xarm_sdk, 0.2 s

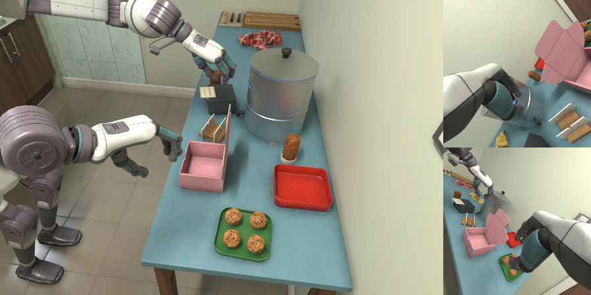R 739 -239 285, 28 24 -93, 72 59 37, 48, tips 21 24 153, 30 92 154, 6 93 154. L 831 211 243, 35 26 -90, -89 39 -23, 20, tips 21 -38 153, 30 -78 155, 6 -78 155. Base. Camera 915 -686 759, -6 73 -68, 99 11 4
right.set_servo_cartesian([739.1, -238.7, 284.7, 158.4, -0.3, 129.6])
right.set_gripper_position(344)
right.move_thumb(21.4, 24.0, 153.2)
right.move_index(29.7, 92.4, 154.3)
right.move_middle(5.9, 92.6, 154.2)
left.set_servo_cartesian([831.0, 210.6, 243.0, -165.4, 21.6, -107.9])
left.set_gripper_position(145)
left.move_thumb(21.3, -37.7, 153.1)
left.move_index(29.7, -78.4, 154.5)
left.move_middle(5.8, -78.3, 154.7)
base.move(0.0, 0.0, 0.0)

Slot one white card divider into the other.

right.set_servo_cartesian([738.9, -238.7, 264.4, 158.4, -0.3, 129.6])
right.set_gripper_position(342)
right.move_thumb(21.6, 24.1, 153.0)
right.move_middle(6.0, 92.8, 154.0)
left.set_servo_cartesian([831.0, 210.5, 223.7, -165.3, 21.8, -107.8])
left.set_gripper_position(146)
left.move_thumb(21.7, -37.2, 153.4)
left.move_index(29.6, -78.6, 154.6)
left.move_middle(5.8, -78.2, 154.8)
